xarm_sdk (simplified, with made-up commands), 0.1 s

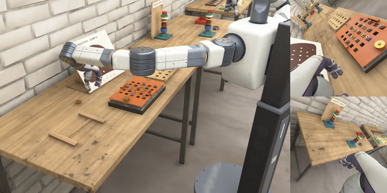R 398 -341 328, 0 0 -100, 88 -48 0, 96, tips 15 -12 123, 21 106 124, 4 106 125, -13 107 122, -28 104 102. L 502 582 105, -1 0 -100, -29 96 0, 42, tips 15 -18 124, 24 -75 125, 6 -75 125, -10 -40 66, -21 -39 60. Base. Camera -548 1207 726, 64 -59 -49, -67 -74 0
right.set_servo_cartesian([397.7, -340.5, 327.5, 179.9, -0.1, 61.6])
right.set_gripper_position(850)
right.move_thumb(15.0, -12.0, 123.1)
right.move_index(21.1, 105.6, 124.2)
right.move_middle(4.0, 106.3, 125.3)
right.move_ring(-12.5, 106.7, 121.6)
right.move_little(-28.1, 104.4, 102.2)
left.set_servo_cartesian([501.7, 581.6, 105.1, 179.8, -0.3, -163.3])
left.set_gripper_position(370)
left.move_thumb(14.7, -18.5, 124.0)
left.move_index(23.9, -75.3, 124.9)
left.move_middle(6.2, -75.3, 125.1)
left.move_ring(-10.0, -40.0, 65.6)
left.move_little(-21.5, -39.2, 59.6)
base.move(0.0, 0.0, 0.0)

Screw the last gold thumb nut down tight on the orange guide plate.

right.set_servo_cartesian([397.6, -340.4, 327.5, 179.9, -0.1, 61.6])
left.set_servo_cartesian([529.8, 602.2, 101.1, 179.7, 0.2, -144.3])
left.set_gripper_position(374)
left.move_thumb(14.6, -18.6, 124.0)
left.move_index(23.6, -74.6, 124.9)
left.move_middle(5.7, -74.9, 124.9)
left.move_ring(-10.0, -40.1, 65.2)
left.move_little(-21.3, -39.1, 59.6)
